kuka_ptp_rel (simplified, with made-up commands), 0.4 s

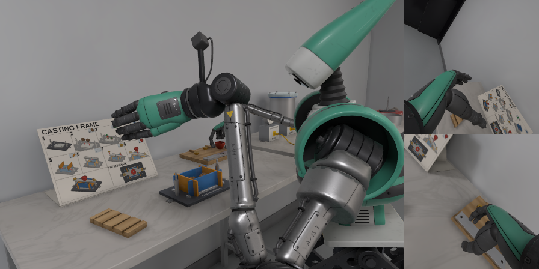R joints 3 69 23 94 70 -71 8, 489 -542 91, 1 9 -100, 98 -20 -1, 53, tips 15 13 124, 23 80 125, 6 81 125, -10 41 66, -21 39 60. L joints 38 41 18 142 49 -93 109, 465 253 373, 68 -70 -23, -69 -71 14, 96, tips 15 12 123, 21 -106 124, 4 -106 125, -13 -107 122, -28 -104 102. Torso joints 228. Base. Camera 156 823 455, 29 -93 -21, -96 -29 -4

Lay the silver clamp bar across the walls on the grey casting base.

R: PTP_REL {A1 1.85, A2 2.14, A3 -5.46, A4 -4.91, A5 -9.39, A6 3.21, A7 11.40}
